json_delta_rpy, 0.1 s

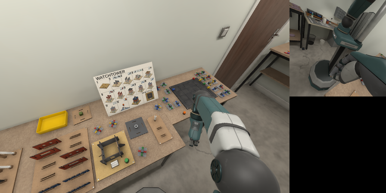R 198 452 124, 20 -16 -97, -52 -85 3, 0, tips 15 41 124, 23 55 125, 7 54 125. Base. Head 91 50. Camera -62 250 732, -1 64 -77, 100 1 0

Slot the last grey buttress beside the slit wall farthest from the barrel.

{"base": {"forward": -13.2, "left": 0.0, "turn_left": 0.0}}
